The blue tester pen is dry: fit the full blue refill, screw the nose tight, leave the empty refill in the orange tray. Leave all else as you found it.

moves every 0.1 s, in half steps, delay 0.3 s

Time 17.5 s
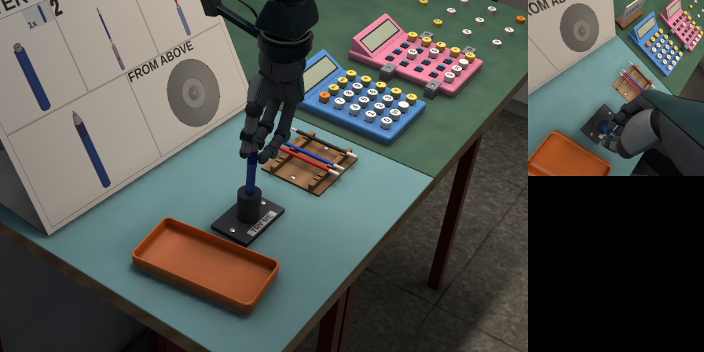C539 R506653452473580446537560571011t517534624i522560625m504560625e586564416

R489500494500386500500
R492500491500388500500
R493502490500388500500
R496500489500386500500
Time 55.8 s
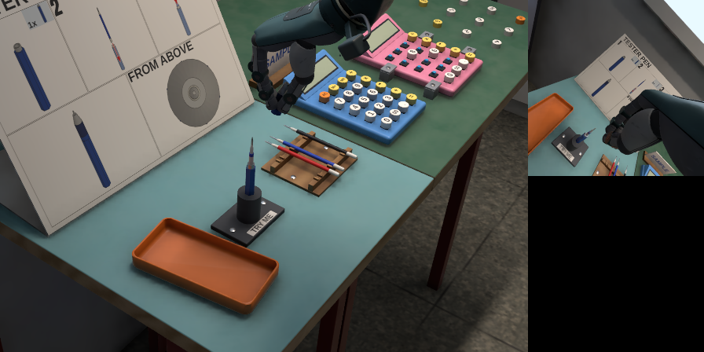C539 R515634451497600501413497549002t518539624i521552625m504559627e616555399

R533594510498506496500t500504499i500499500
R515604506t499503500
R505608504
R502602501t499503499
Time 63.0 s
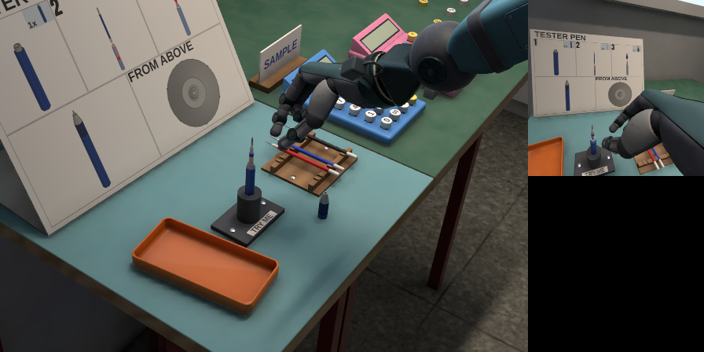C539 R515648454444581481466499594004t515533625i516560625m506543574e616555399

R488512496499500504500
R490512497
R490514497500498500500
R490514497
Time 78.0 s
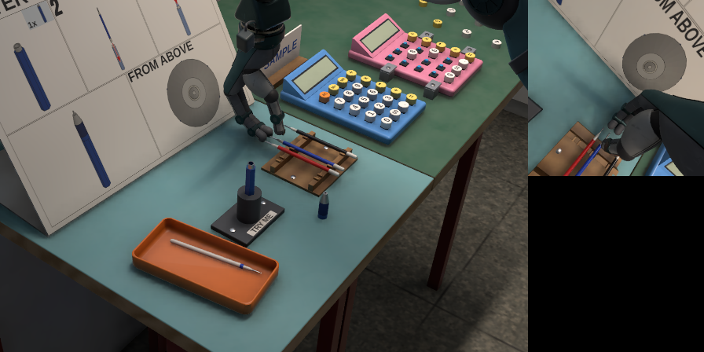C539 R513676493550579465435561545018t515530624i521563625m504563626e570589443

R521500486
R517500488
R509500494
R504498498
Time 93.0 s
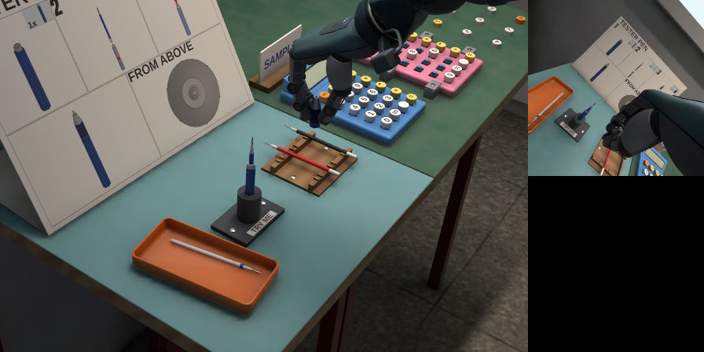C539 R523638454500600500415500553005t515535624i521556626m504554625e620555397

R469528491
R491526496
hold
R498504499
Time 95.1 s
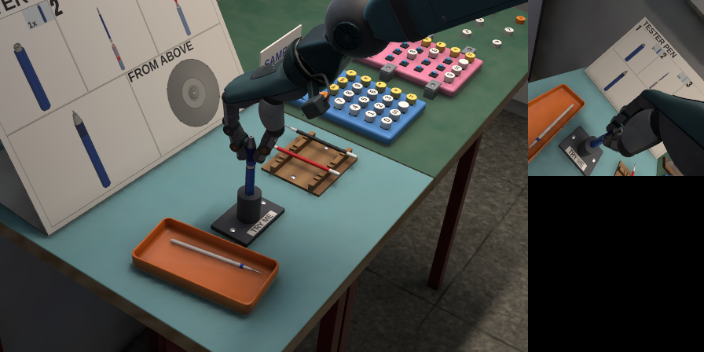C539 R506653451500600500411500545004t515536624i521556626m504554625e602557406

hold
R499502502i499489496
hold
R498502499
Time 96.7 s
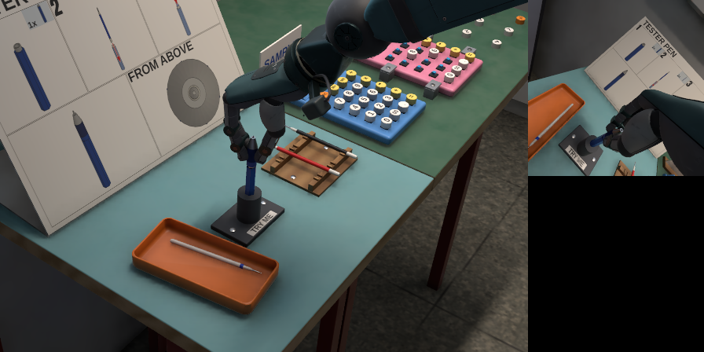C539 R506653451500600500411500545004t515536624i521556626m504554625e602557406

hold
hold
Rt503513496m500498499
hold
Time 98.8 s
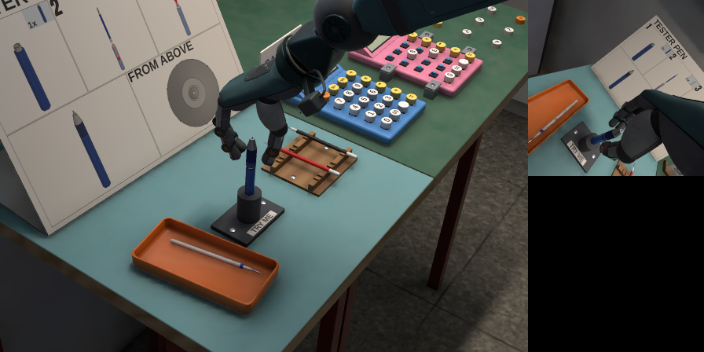C539 R506654451511599501408509537027t515526624i521567626m504568625e599558408

R494502498493452460500
R495502496492450464500
R498502496495444471500
R501500496496438479500
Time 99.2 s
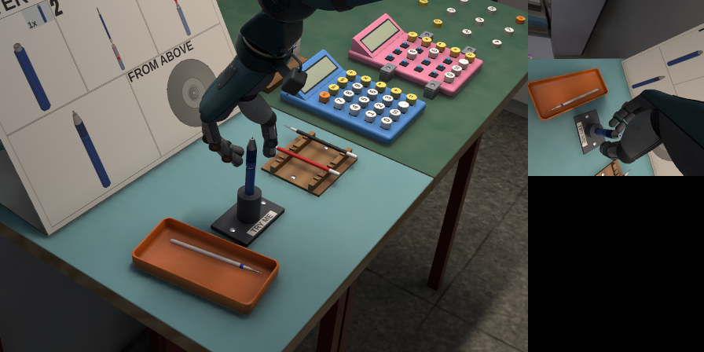C539 R506653451540591509408539507027t515526624i521567626m504568625e587563413

R504500495498424486500
R505500494497408490500
R508500493499394494500
R509500494500388497500
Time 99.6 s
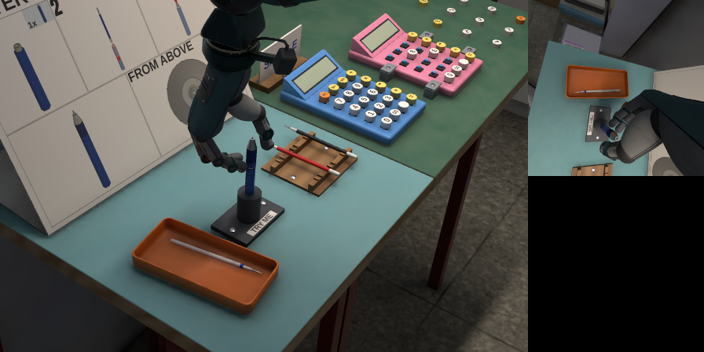C539 R506653451552582525424558470027t515526624i521567626m504568625e577569416

R512498497500386500500
R513500500500384500500
R512500501500384500500
R510500503500386500500
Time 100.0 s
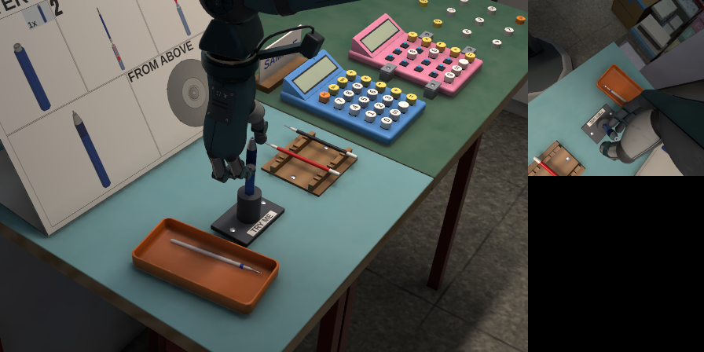C539 R506653451525580555467560427027t515526624i521567626m504568625e578568413

R509500504500394500500
R508500506500406500500
R505500506500428500500
R504500505500452500500
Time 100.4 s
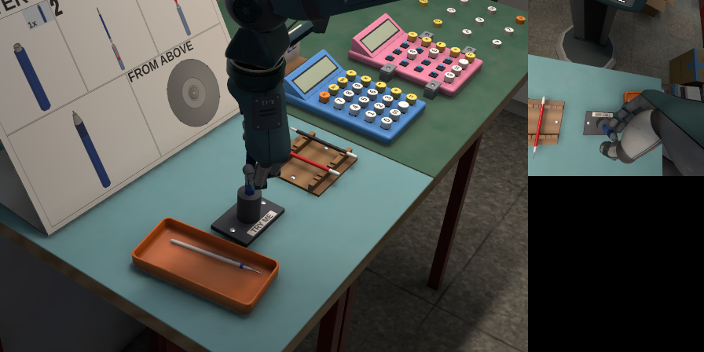C539 R507653451475580555533560427027t515526624i521567626m504568625e585564411

R500498503500476500500
R500498500500492500500
R500500500
hold
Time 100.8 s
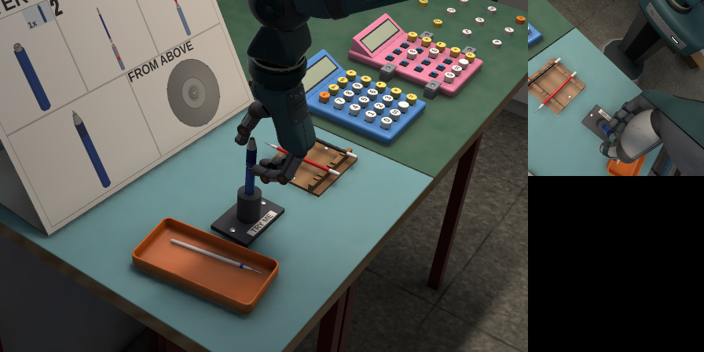C539 R507653451450580534566561455027t515526624i521567626m504568625e588562411

Rt500505500i500494500m500496500
hold
Rt500505500i500494500m500496500
Rt500505500i500494500m500496500
Ri500494500m500496500
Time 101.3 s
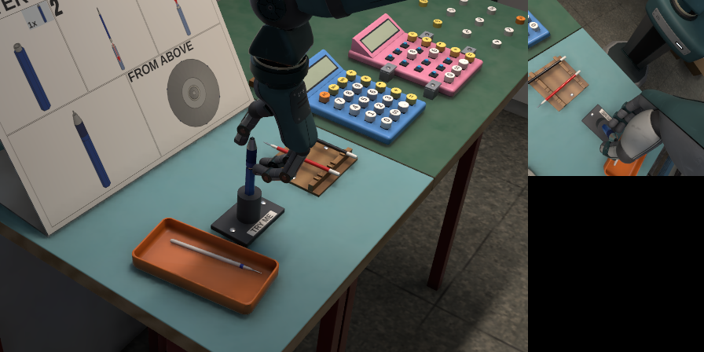C539 R507653451449580532567561457025t515526624i521566626m504567625e588562411

Rt500499500m500496501
Rt500504499i500497499m500499500
Rt501510497i500494498m500499499
Rt502516495i500492497m500498498
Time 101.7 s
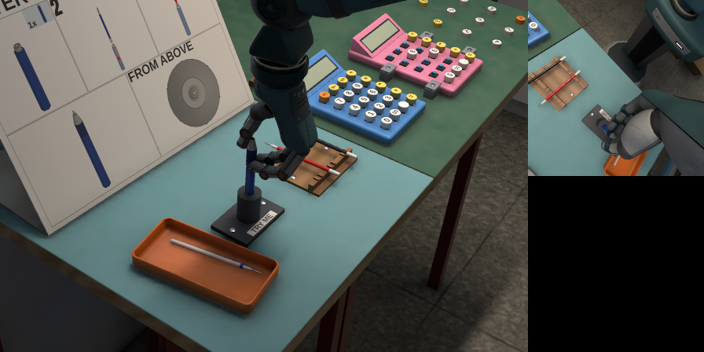C539 R507653451449580532567560457015t515531625i521560626m504562625e588562411

Rt501512496i500494497
R500500500500502500500t501511497i499493497m500495498
R498500499500518500500i499492497
R497500498500538500500
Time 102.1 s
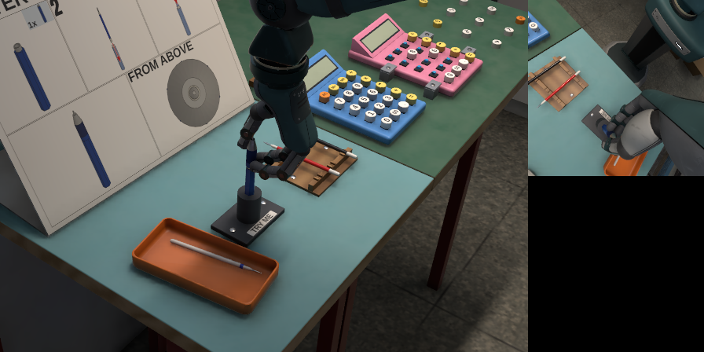C539 R507653451449580532567560457013t515532624i521558626m504562625e588562411

R494500495500564500500t501511497i499491497
R492500494502584501500t501512496m500494498
R489500494502600501500t501514496i499490497
R490500497502608501500
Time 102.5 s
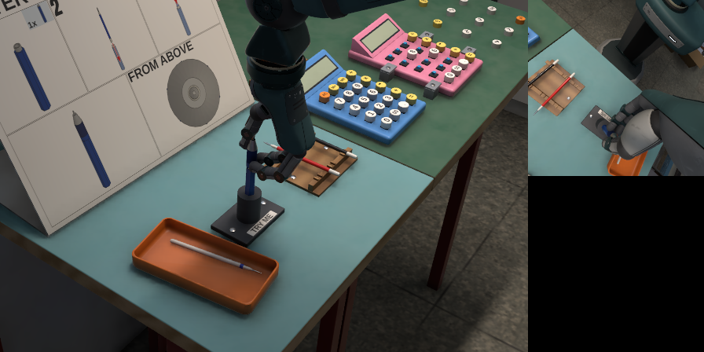C539 R507653451454580539561560448012t515533624i521558625m504562625e587562411

R488502499502612501500
R489502502502612501500
R488502506502614501500
R488502509502614501500
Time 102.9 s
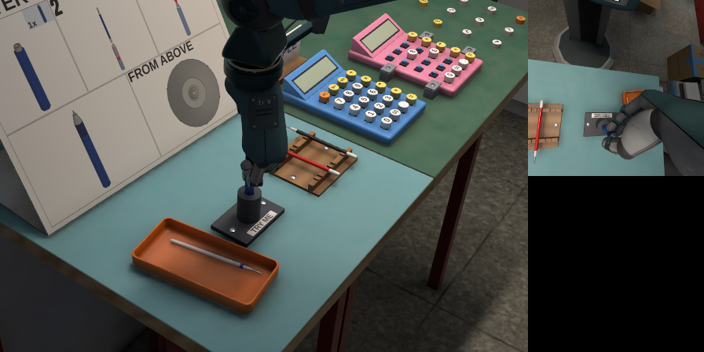C539 R507653450490580559514560421012t515533624i521558626m503562625e582565411

R490502510500614500500
R493502512500612500500
R496502515502612501500
R499502514502614501500
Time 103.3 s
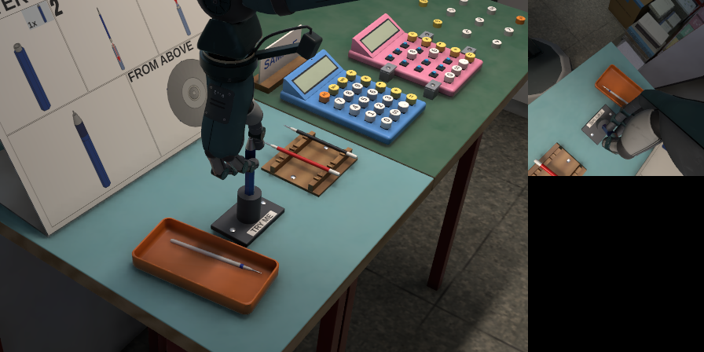C539 R506653450537580547451560437011t515533624i521558626m503562625e576569414

R501502516500614500500
R504502515500614500500
R508502513500614500500
R510500513500612500500
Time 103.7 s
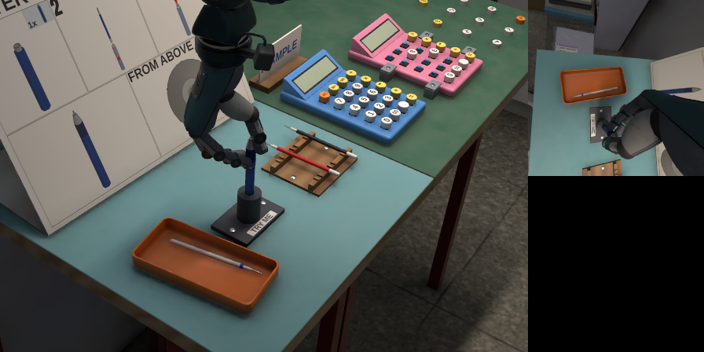C539 R505653451560580504420560494011t515533624i522558626m503562625e575571418

R512500511498612499500
R514502508498614499500
R515502506498614499500
R518500503498612499500
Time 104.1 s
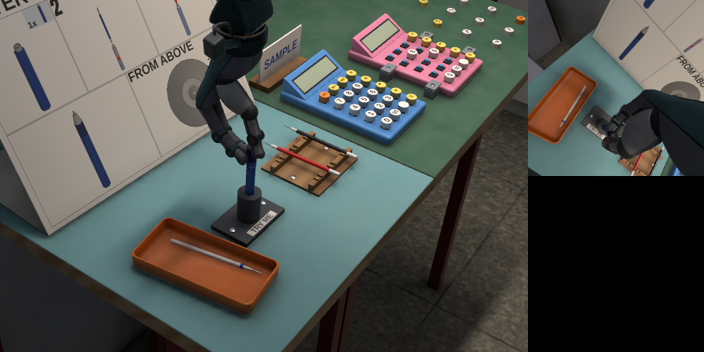C539 R505653451543580459442560555011t515534624i522558626m503562625e577570420

R517500500498612499500
R515500496498614499500
R515502494498614499500t500513496i499490496m501494497
R513502492498612499500
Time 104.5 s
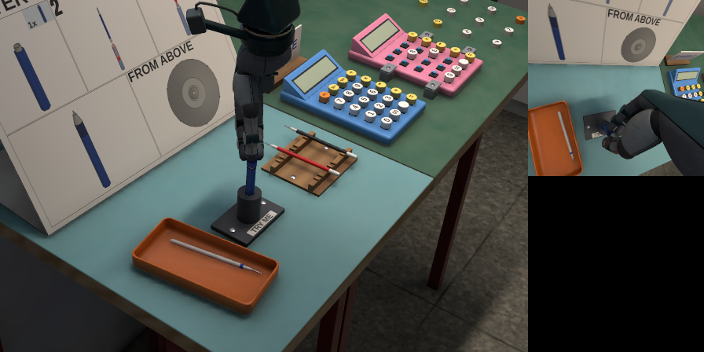C539 R505653452498580440502560580011t515533624i522558626m503562625e583566418

R510500490498612499500
R507500488498612499500
R504500488500604500500
R503500490500592500500
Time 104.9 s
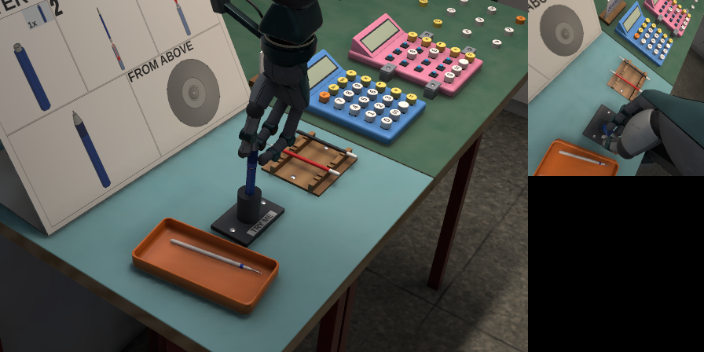C539 R506654452454580461560560552011t515533624i522557626m504561625e588563414

R500500493500570500500
R499500494500546500500
R498500496500524500500
hold
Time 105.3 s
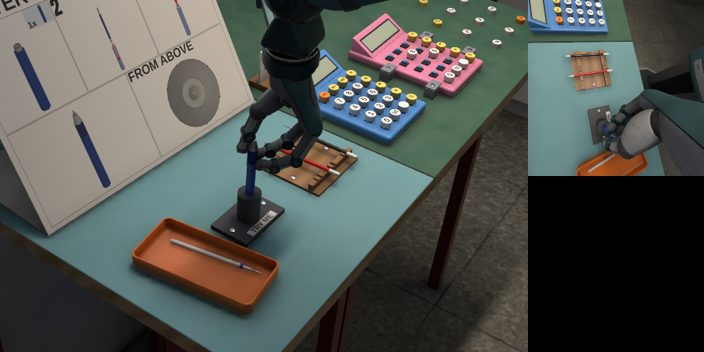C539 R507654451440580503580560496011t515533624i522557625m504562625e590562412

hold
R500500500t500510497i499493497m501495498
Rt500503499i500498499m500498499
Rt500499500i500501500m500501500
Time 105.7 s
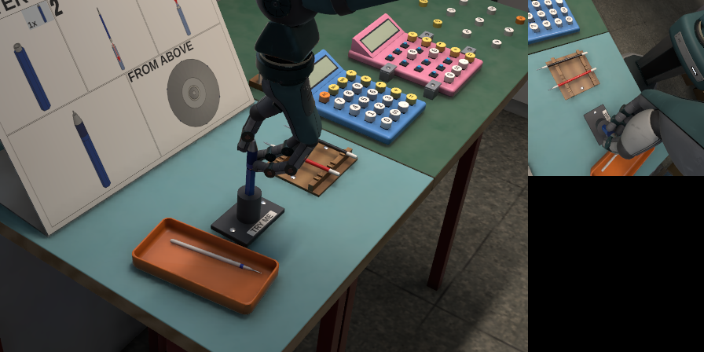C539 R507654451443580516577560478011t515533624i522557625m504562625e589562411

Rt500497500i500503500m500503500
Rt500495500i500505500m500506500
Rt500494500i499510500
Rt500496500m500502501
Ri499505500m500500501
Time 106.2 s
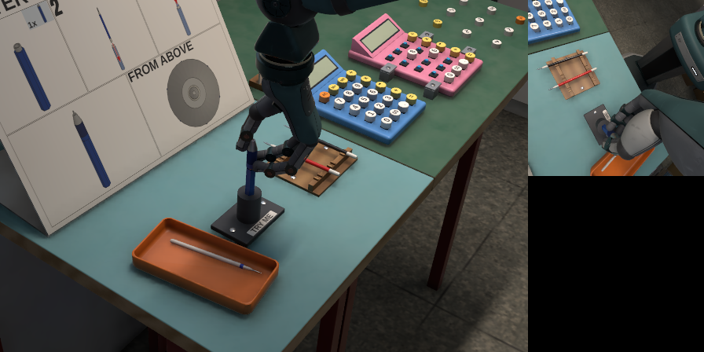C539 R507654451442580516577560479014t515531624i522559625m504563624e589562411

R500500500500498500500
R500500503500482500500
R501500506500462500500
R500500507500436500500
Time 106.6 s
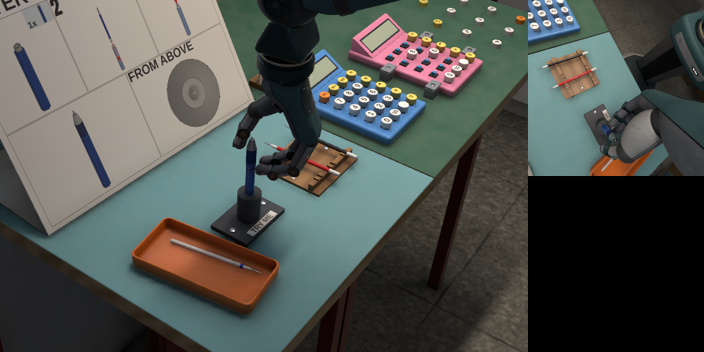C539 R507654451442580516577560479026t515526624i521568625m504567625e589562411

R498500509500416500500
R497500510500400500500
R496500509500392500500m500501500
R493500510500388500500
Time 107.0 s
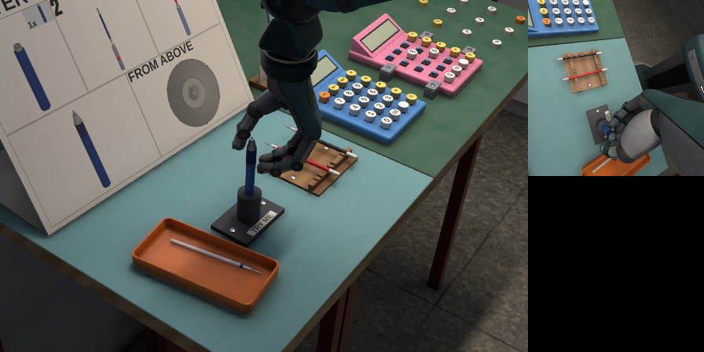C539 R507654451440580500580560500026t515526624i521568625m504567625e589562412

R491500508502388501500
R489500504502386501500
R489498502500386500500
R489500502500388500500
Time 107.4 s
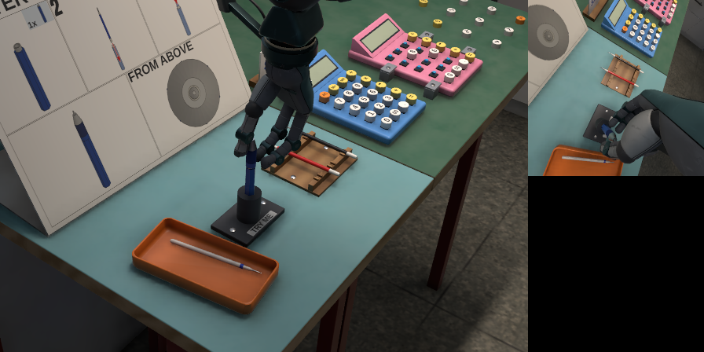C539 R506654452458580458557560556026t515526624i521568625m504567625e587563415

R488500499500388500500
R489500494502386501500
R490500493500386500500
R493500492500388500500
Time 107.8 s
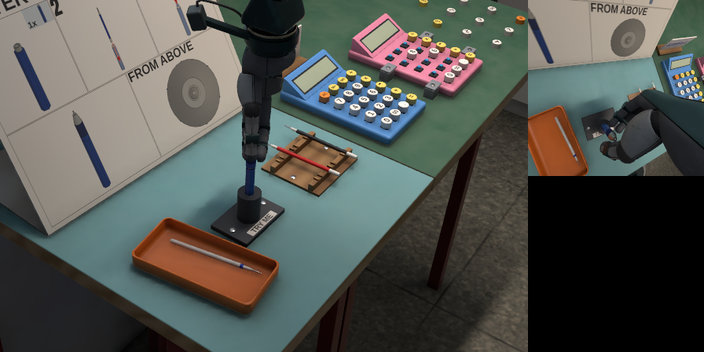C539 R506654452503580440497560580027t515526624i521568625m504568625e582567419

R494500491500388500500
R497500488500386500500
R498500489500386500500
R501500488500388500500
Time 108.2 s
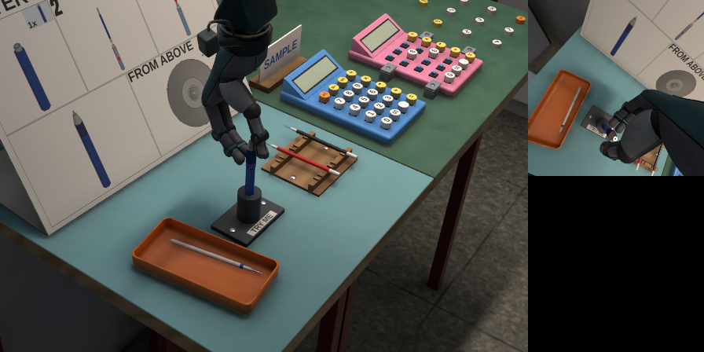C539 R505654451546580461439561551027t515526624i521568625m504568625e577570420

R503500490500388500500
R506498489500388500500
R509500492500386500500
R510500493500386500500
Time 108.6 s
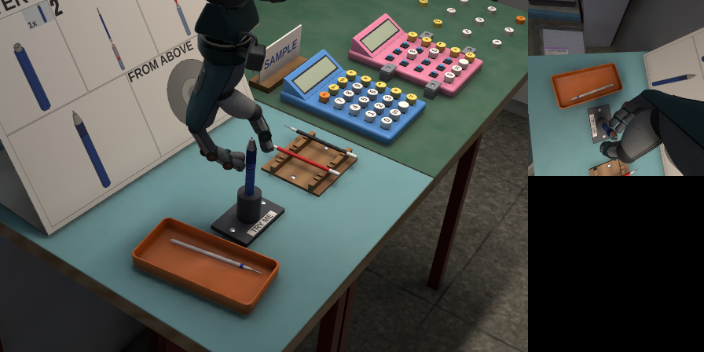C539 R506654451560580508421560489027t515526624i521568625m504568625e575571418

R511500496500388500500
R510498497500388500500
R511498498500388500500
R512500501501388498500
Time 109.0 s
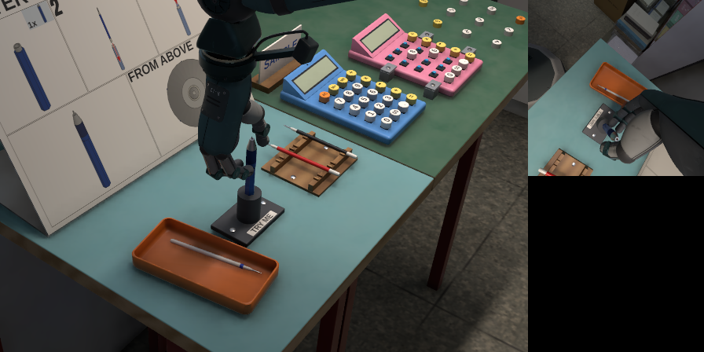C539 R506654451534580550455560434027t515526624i521568625m504568625e577568414

R512500504501388498500
R510500507500396500500
R508500506500408500500
R504500505500430497500
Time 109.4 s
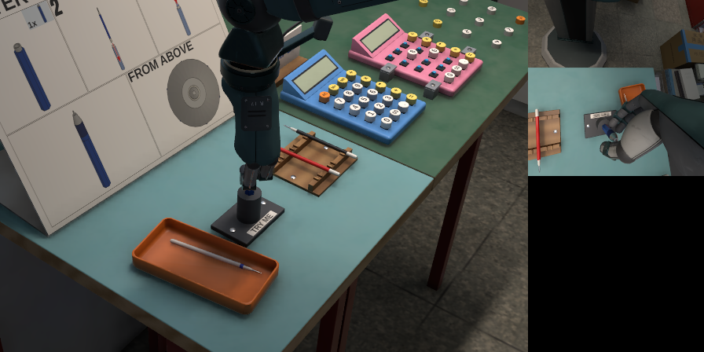C539 R507654451486580559518560422027t515526624i521568625m504568625e583564411

R502500504498452499500
R500500503500476500500
hold
hold
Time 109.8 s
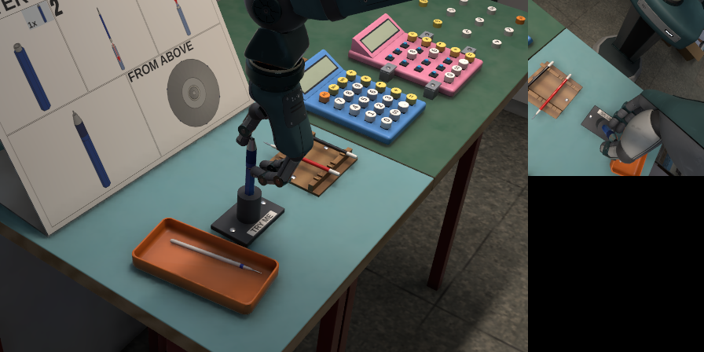C539 R507654451453580537563560450027t515526624i521568625m504568625e587562411

hold
Rt500505500i500495500m500495500
hold
Ri500495500m500495500
Rt500504500i500495500m500494500
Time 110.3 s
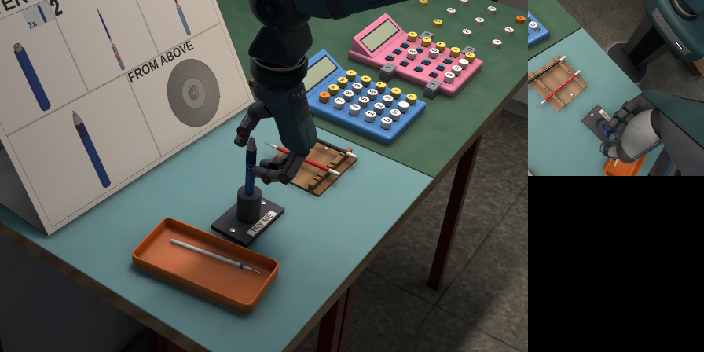C539 R507654451449580532568560457027t515526624i521568625m504568625e588562411

Rt500504500i500495500m500495500
Rt500504500i500495500m500494500
Rt500499500m500500499
Rt501506498i500496498m501497498
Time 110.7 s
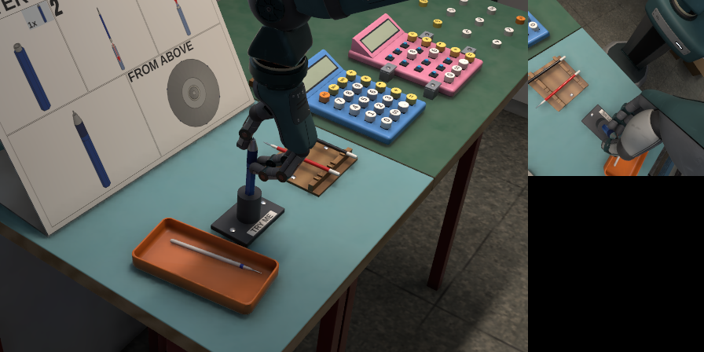C539 R507654451449580532568560457016t515531624i521562625m504562626e588562411

Rt501512496i500493497m501496498
Ri500494498
R498498499500510500500
R498500499500526500500i499493498
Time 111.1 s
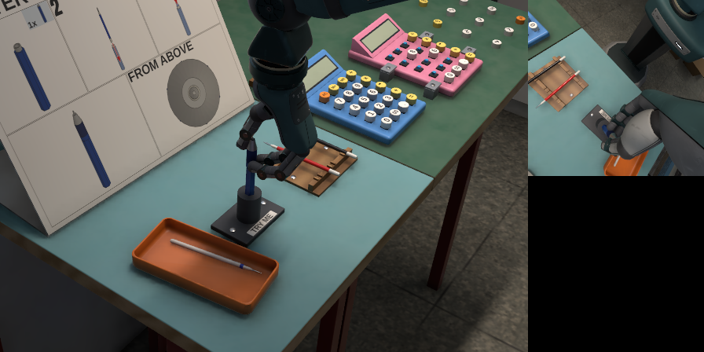C539 R507654451449580532568560457014t515530625i521559626m504560625e588562411

R497500498502550501500
R494500495502574501500
R492500494500594500500t500511497i499491497
R490500497500606500500t500512497m500495498
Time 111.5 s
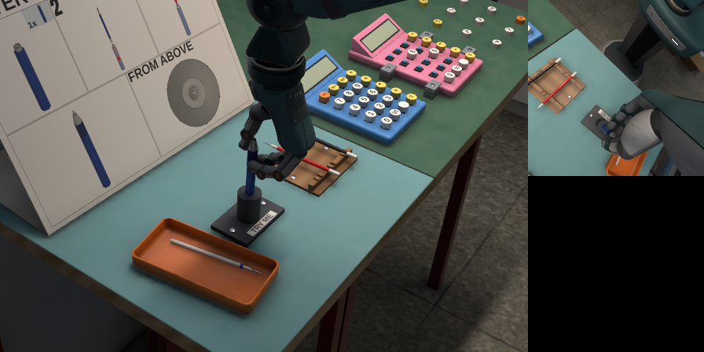C539 R507654451453580536564560451012t516533624i522560626m504559626e587562411

R488500499502612501500t500513496i499490496
R487502500502612501500
R488502503502614501500
R488500506502614501500
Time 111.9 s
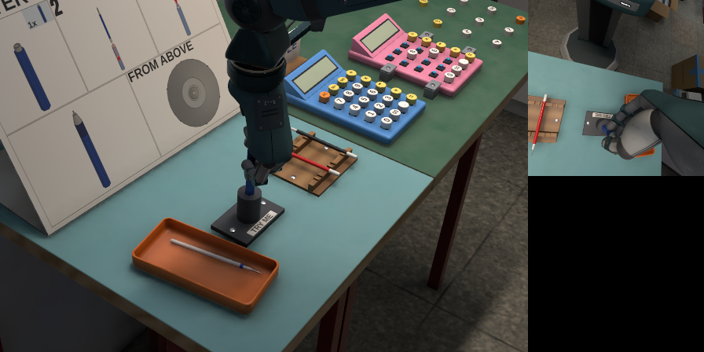C539 R506654450484580558522560423012t516533624i522560626m504559626e583565411

R491500508502614501500
R493502510502614501500
R494500511500614500500
R498500513500612500500
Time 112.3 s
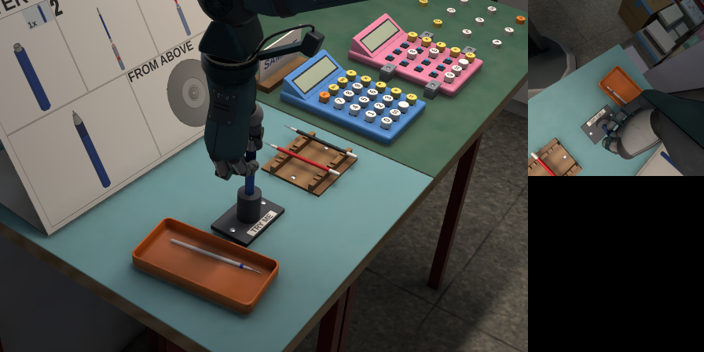C539 R506654450532580551458560432011t515534624i522560625m503559625e577568414

R499500514500612500500
R502500514500614500500
R505502514500614500500
R509500512500614500500
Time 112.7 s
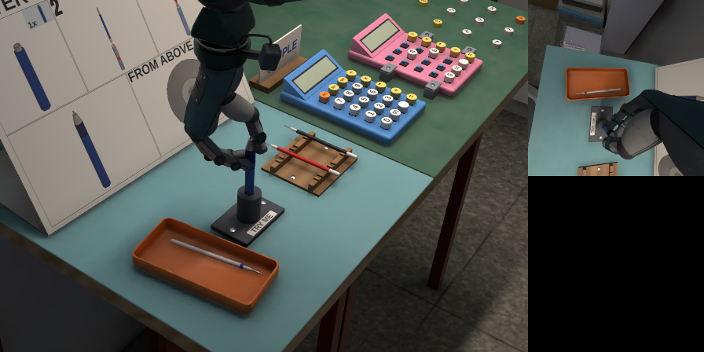C539 R505654451559580511422560486011t515534624i522560625m503559625e574571418

R510500510500612500500t501511497i498491497
R511500508500612500500t501512496i498490496
R512500507498614499500m501496498
R514500505498614499500
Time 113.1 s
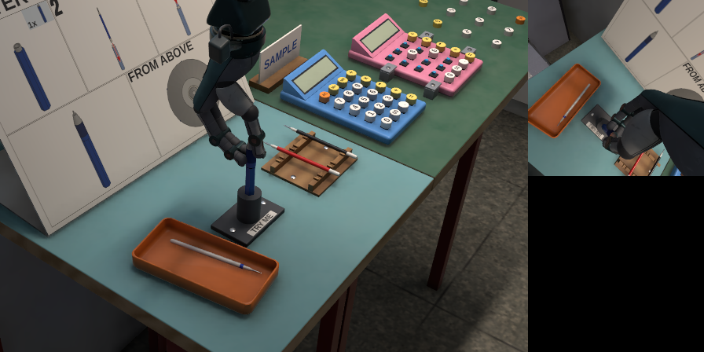C539 R505654451547580463437560549010t515534624i522560625m503558625e577570420

R514500501498612499500
R514500498498612499500
R512500497498612499500t500509497i499490497
R512500494500612500500t500511497
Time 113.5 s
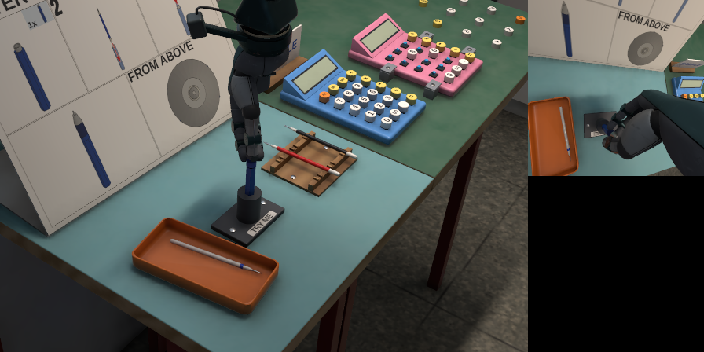C539 R506654452504580440494560580010t516534624i522560625m503558625e582567419

R510500493500612500500t500510497
R507500490498614499500t500508498i498492498m501498499
R506500489498608499500
R503500490500598500500
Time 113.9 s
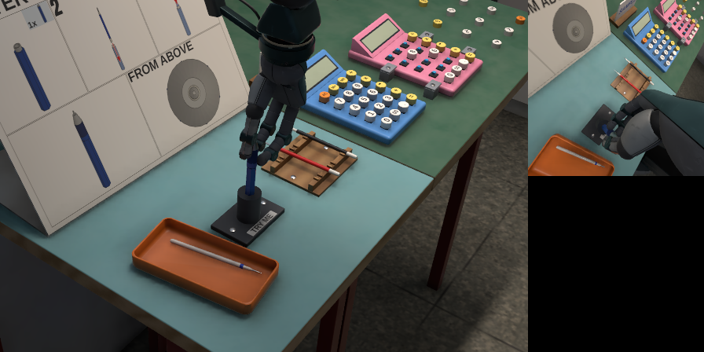C539 R506654452458580456554560558010t516534624i522560625m504558625e588563415

R502500491500580500500
R499500494500560500500
R498500496500536500500
R500500497500516500500
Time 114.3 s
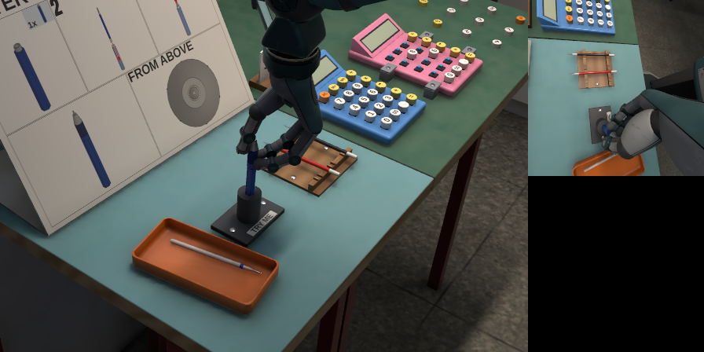C539 R507654451440580498580560502011t516533624i522560626m504558625e590562412

R500500500
hold
hold
Rt500504499i499496499m500499500
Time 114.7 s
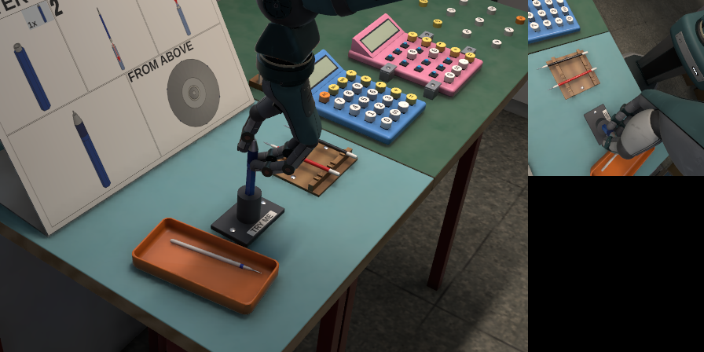C539 R507654451442580516577560478011t516533624i522560626m504558625e589562411

Rt500499500i500499500m500501500
Rt500498500i500502500m500502500
Rt500496500i500505500m500505500
Rt500493500i500509500m500509500
Ri499508500m501509500
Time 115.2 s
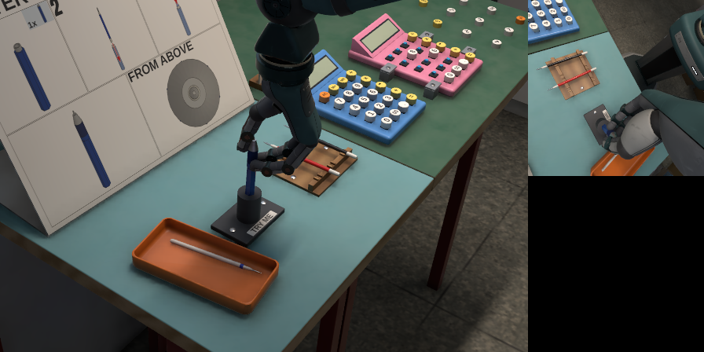C539 R507654451442580516577560478012t516532624i522560626m503559625e589562411

Rt500497500i499503500m501505500
hold
R502500501500490500500m500499500
R500500503500472500500
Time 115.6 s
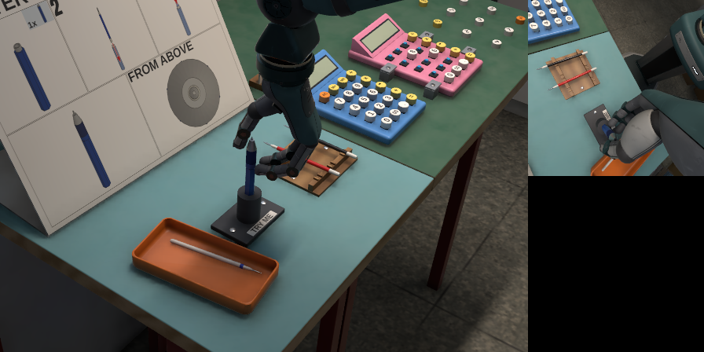C539 R507654451442580516577560478027t516526624i521569626m504568625e589562411

R501500506500448500500
R498500509500426500500
R497500510500408500500
R496500512500396500500
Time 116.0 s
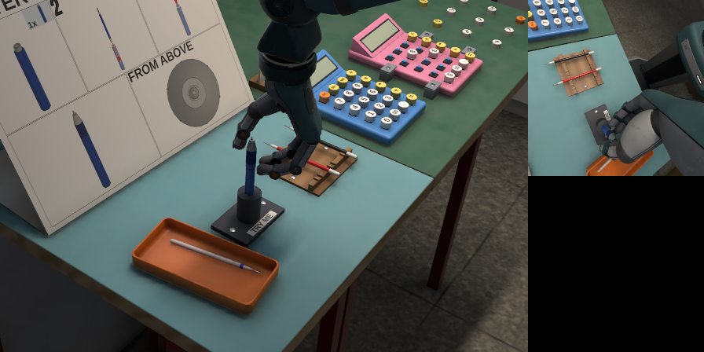C539 R507654451440580508579560489027t516526624i521568626m504567625e589562411

R493500510500388500500
R492500507500386500500
R491500506500386500500
R489500504502388501500
